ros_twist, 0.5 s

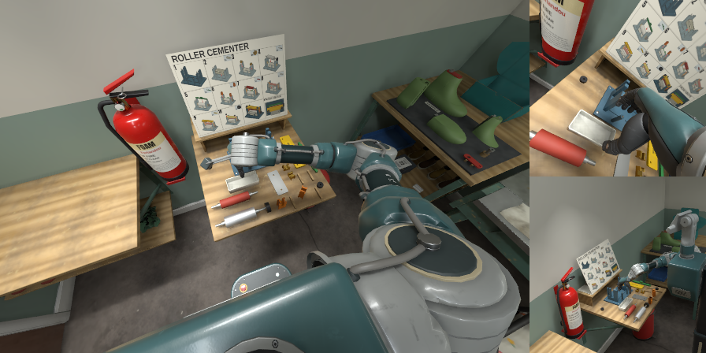R 501 -52 146, 0 -1 -100, 100 3 0, 74, tips 15 2 124, 21 91 126, 4 92 125, -12 92 122, -28 94 107. Base. Head -19 59. Camera 118 -25 689, 48 -16 -86, -32 -95 0

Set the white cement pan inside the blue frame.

twist: {linear: {x: 0.000, y: 0.000, z: -0.095}, angular: {x: 0.00, y: 0.00, z: 0.00}}
gripper: {position: 0.072}
thumb: {thumb_x: 0.000, thumb_y: -0.006, thumb_z: 0.000}
index: {index_x: 0.000, index_y: 0.000, index_z: 0.000}
middle: {middle_x: 0.000, middle_y: -0.003, middle_z: 0.000}
ring: {ring_x: 0.000, ring_y: 0.000, ring_z: 0.000}
little: {little_x: 0.000, little_y: 0.000, little_z: 0.000}
cmd_vel: {linear: {x: 0.000, y: 0.000}, angular: {z: 0.000}}
head: {pan: 0.00, tilt: 0.00}
